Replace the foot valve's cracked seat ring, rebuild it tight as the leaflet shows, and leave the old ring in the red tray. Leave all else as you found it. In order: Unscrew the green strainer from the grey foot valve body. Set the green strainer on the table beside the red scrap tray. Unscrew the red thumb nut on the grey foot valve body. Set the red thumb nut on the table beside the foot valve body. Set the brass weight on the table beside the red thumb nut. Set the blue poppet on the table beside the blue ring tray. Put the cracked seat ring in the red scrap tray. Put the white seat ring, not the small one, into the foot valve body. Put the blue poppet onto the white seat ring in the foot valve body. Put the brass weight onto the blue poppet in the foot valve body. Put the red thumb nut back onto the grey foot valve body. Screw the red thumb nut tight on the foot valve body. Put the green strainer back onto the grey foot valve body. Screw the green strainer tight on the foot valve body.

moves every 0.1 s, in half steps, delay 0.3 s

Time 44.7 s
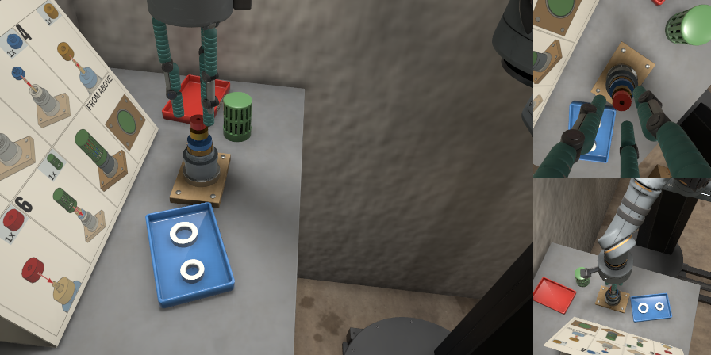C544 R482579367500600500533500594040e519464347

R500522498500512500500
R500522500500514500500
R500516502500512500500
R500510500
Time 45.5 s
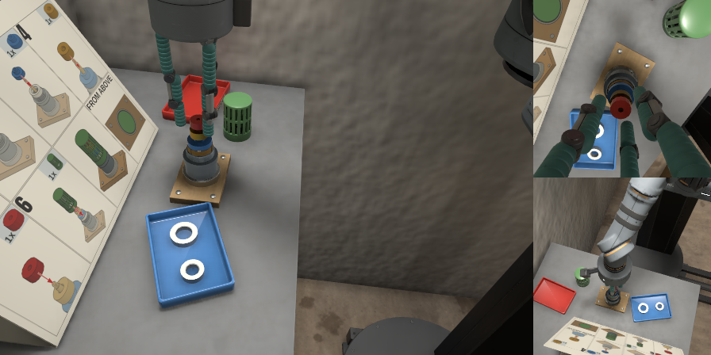C544 R482584367500600500542500591040e517467348

hold
hold
hold
hold
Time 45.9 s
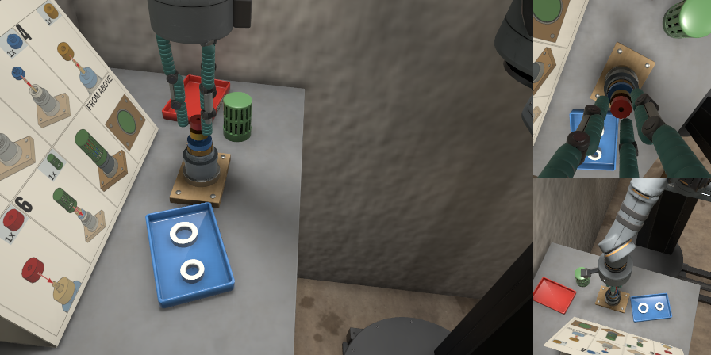C544 R482584367500600500542500591025e517467348

R502498500500492500500
R502498500500456500500
R502498500500414500500
R502498500500392500500
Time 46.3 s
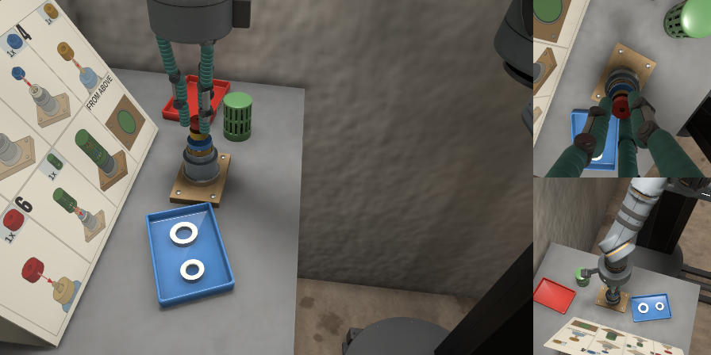C544 R482584367500600500540500592023e517467348

R502498500500388500500
R502498500500390500500
R500498500500388500500
R500498500500390500500
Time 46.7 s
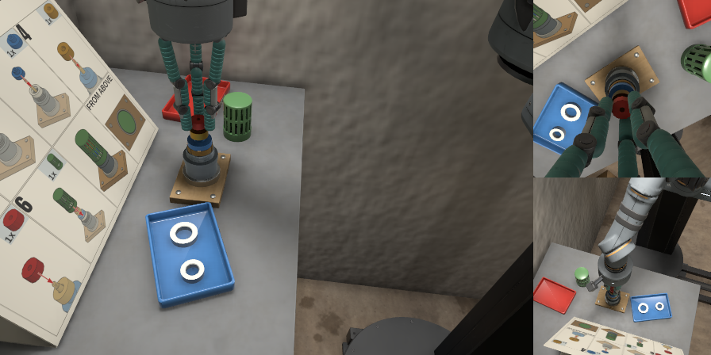C544 R482584367500600500471500596023e516466349

R500498500500390500500
R500498500500390500500
R500498500500392500500
R500498500500392500500
